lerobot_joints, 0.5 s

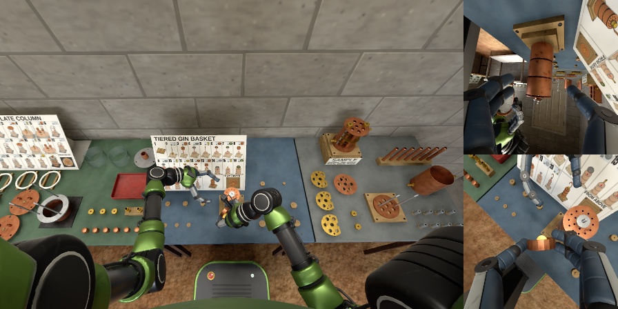R joints -26 -18 117 48 -89 60, 337 25 201, 33 37 -87, 75 -66 0, 36, tips 0 -27 145, 12 25 147, -12 27 147. L joints 11 2 76 70 -72 153, 451 86 151, -29 -81 -51, 94 -33 -1, 85, tips 0 52 146, 12 -50 147, -12 -50 147. Torso joints 828. Base. Head 0 58. Camera 101 0 1000, 53 0 -85, 0 -100 0
{"right_j1.pos": -26.3, "right_j2.pos": -18.4, "right_j3.pos": 116.8, "right_j4.pos": 47.6, "right_j5.pos": -89.3, "right_j6.pos": 59.7, "right_grip.pos": 28, "right_thumb_x.pos": 0.0, "right_thumb_y.pos": -26.7, "right_thumb_z.pos": 145.2, "right_index_x.pos": 11.5, "right_index_y.pos": 25.1, "right_index_z.pos": 146.5, "right_middle_x.pos": -11.5, "right_middle_y.pos": 27.3, "right_middle_z.pos": 146.9, "left_j1.pos": 10.8, "left_j2.pos": 1.6, "left_j3.pos": 75.6, "left_j4.pos": 69.6, "left_j5.pos": -72.4, "left_j6.pos": 152.9, "left_grip.pos": 67, "left_thumb_x.pos": 0.0, "left_thumb_y.pos": 51.6, "left_thumb_z.pos": 146.0, "left_index_x.pos": 11.5, "left_index_y.pos": -49.9, "left_index_z.pos": 146.9, "left_middle_x.pos": -11.5, "left_middle_y.pos": -50.1, "left_middle_z.pos": 146.6, "t1.pos": 828.5, "forward.pos": 0.0, "left.pos": 0.0, "turn_left.pos": 0.0, "pan.pos": 0.0, "tilt.pos": 58.0}

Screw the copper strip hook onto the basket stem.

{"right_j1.pos": -32.7, "right_j2.pos": -19.9, "right_j3.pos": 128.6, "right_j4.pos": 36.9, "right_j5.pos": -76.7, "right_j6.pos": 87.6, "right_grip.pos": 17, "right_thumb_x.pos": 0.0, "right_thumb_y.pos": -20.7, "right_thumb_z.pos": 143.9, "right_index_x.pos": 11.5, "right_index_y.pos": 21.8, "right_index_z.pos": 146.0, "right_middle_x.pos": -11.5, "right_middle_y.pos": 21.2, "right_middle_z.pos": 145.8, "left_j1.pos": 10.8, "left_j2.pos": 1.6, "left_j3.pos": 75.7, "left_j4.pos": 69.6, "left_j5.pos": -72.4, "left_j6.pos": 152.9, "left_grip.pos": 67, "left_thumb_x.pos": 0.0, "left_thumb_y.pos": 51.9, "left_thumb_z.pos": 146.0, "left_index_x.pos": 11.5, "left_index_y.pos": -50.3, "left_index_z.pos": 146.9, "left_middle_x.pos": -11.5, "left_middle_y.pos": -50.5, "left_middle_z.pos": 146.6, "t1.pos": 828.5, "forward.pos": 0.1, "left.pos": -0.1, "turn_left.pos": 0.0, "pan.pos": -0.1, "tilt.pos": 58.0}
